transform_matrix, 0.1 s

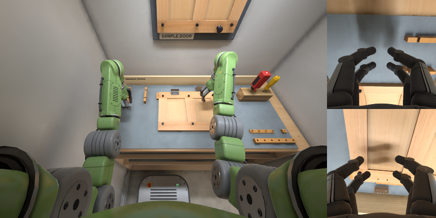R 586 -286 106, -1 -2 -100, -11 99 -1, 63, tips 19 -43 147, 18 36 147, -18 33 147, -18 -33 147. L 534 218 103, 0 0 -100, 100 0 0, 22, tips 19 19 146, 18 -19 147, -18 -20 147, -18 20 146. Base. Head 0 56. Camera 105 -1 693, 56 0 -83, 0 -100 0
right matrix: -0.994 -0.113 -0.010 0.586 -0.113 0.993 -0.016 -0.286 0.012 -0.014 -1.000 0.106; gripper: 0.063; thumb: 0.019 -0.043 0.147; index: 0.018 0.036 0.147; middle: -0.018 0.033 0.147; ring: -0.018 -0.033 0.147
left matrix: 0.004 1.000 0.001 0.534 1.000 -0.004 -0.001 0.218 -0.001 0.001 -1.000 0.103; gripper: 0.022; thumb: 0.019 0.019 0.146; index: 0.018 -0.019 0.147; middle: -0.018 -0.020 0.147; ring: -0.018 0.020 0.146
base: 0.000 0.000 0.000
head: -0.002 0.978

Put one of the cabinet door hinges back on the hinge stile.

right matrix: -0.999 0.043 -0.013 0.591 0.043 0.999 -0.018 -0.285 0.012 -0.019 -1.000 0.106; gripper: 0.044; thumb: 0.019 -0.033 0.147; index: 0.018 0.023 0.147; middle: -0.018 0.022 0.147; ring: -0.018 -0.021 0.147
left matrix: 0.004 1.000 0.001 0.535 1.000 -0.004 -0.001 0.218 -0.001 0.001 -1.000 0.103; gripper: 0.023; thumb: 0.019 0.019 0.147
